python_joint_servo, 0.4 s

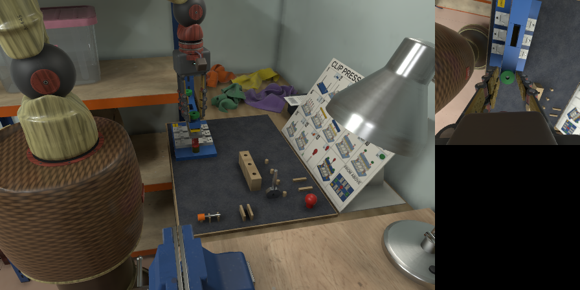R joints -18 -10 31 124 -1 36 -87, 367 108 128, 0 -1 -100, 97 26 0, 38. Torso joints 251. Camera 309 -720 551, 13 83 -55, 99 -15 0
arm.servo_j([-0.312, -0.181, 0.535, 2.163, -0.010, 0.625, -1.516])
arm.gripper.move(0.038)
torso.move(0.251)

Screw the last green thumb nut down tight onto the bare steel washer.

arm.servo_j([-0.312, -0.183, 0.536, 2.165, -0.008, 0.622, -2.428])
